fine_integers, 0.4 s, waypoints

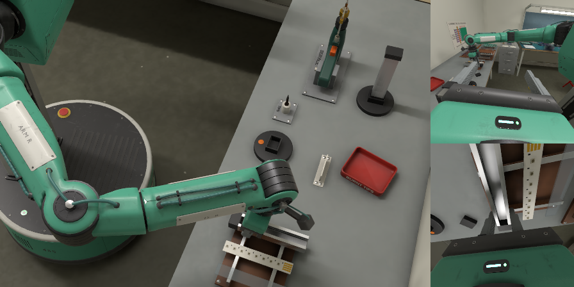R 657 -390 40, -18 3 -98, -19 -98 0, 31. L 519 80 288, -15 -99 -7, -98 15 -10, 110. Camera 663 -932 1157, -9 55 -83, 99 17 1
65715,-39010,4024,-30968,2936,2841,3138,51855,7965,28782,10929,-13979,11387,11000

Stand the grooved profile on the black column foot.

65790,-37951,6382,-31145,3098,1782,2143,51850,7954,28785,10921,-13982,11397,11000
